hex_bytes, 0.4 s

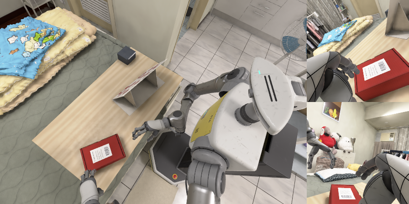R 26 817 157, -54 69 -48, -81 -57 11, 86, tips 10 0 134, 26 102 136, 7 102 135, -11 43 71. L -183 827 -55, 2 99 13, 57 9 -82, 86, tips 10 0 134, 25 -102 135, 6 -102 135, -12 -102 131. Base. Camera 1140, 10 90 43, 99 -11 0

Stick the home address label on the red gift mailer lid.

7FC8038038008008002CE8008008008008008008008008008008008007F18067FD8008008002C4800800800800800800800800800800800800800800800
